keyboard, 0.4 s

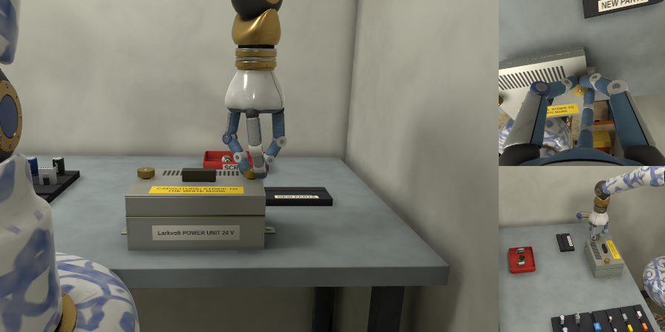R 11 177 636, 1 100 0, 80 0 -60, 13, tips 0 -15 146, 11 -2 143, -4 17 144. Base. Camera 274, 0 26 96, 100 -2 0

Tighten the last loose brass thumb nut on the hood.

> e15 x13 thumb 0 0 -1 index 2 -8 -2 middle 5 12 2 B 0 0 -0.1
